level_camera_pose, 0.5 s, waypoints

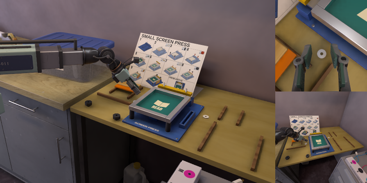R 16 571 1156, 63 77 11, 17 0 -99, 40. Base. Camera 644, 2 45 89, 100 -4 0
R504643539563577511517500401040 B500500500

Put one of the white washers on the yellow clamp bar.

R504656539562577511517500401040
